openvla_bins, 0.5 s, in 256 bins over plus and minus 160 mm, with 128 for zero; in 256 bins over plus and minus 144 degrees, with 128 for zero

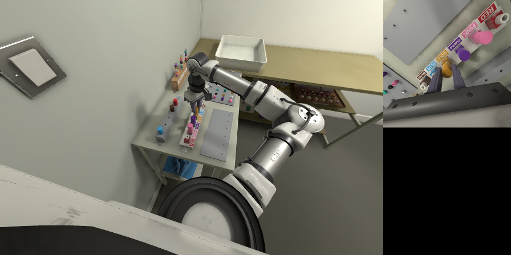R 22 -93 638, 0 61 79, -72 55 -42, 23. Camera 543, 0 -61 -79

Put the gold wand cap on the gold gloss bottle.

128 133 134 128 128 128 44
